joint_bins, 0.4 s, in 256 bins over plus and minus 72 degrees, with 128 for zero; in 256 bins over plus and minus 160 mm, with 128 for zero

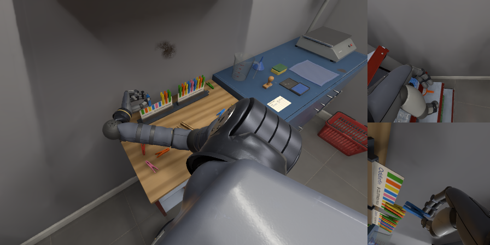R joints 21 23 -30 93 -58 -101 -3, 511 -419 186, -31 -94 -12, 95 -32 6, 9, tips 15 33 123, 24 57 125, 6 57 124, -10 43 55, -22 42 51. L joints 53 67 -55 111 48 -71 53, 551 350 211, 0 0 -100, -98 -19 0, 36, tips 15 -21 124, 24 -72 125, 6 -73 125, -10 -40 66, -21 -39 60. Torso joints 810. Base. Head -58 52. Camera 90 -64 664, 33 -53 -79, -85 -53 0

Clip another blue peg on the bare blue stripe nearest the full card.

134 127 132 111 127 133 133 2 128 128 128 128 128 128 128 128 128 128 128 128 128 128 128 128 128 128 128 128 128 128 96 128 128 128 128 128 128 128 128 128 128 128 128 128 128 128 128 128 128 128 128 128
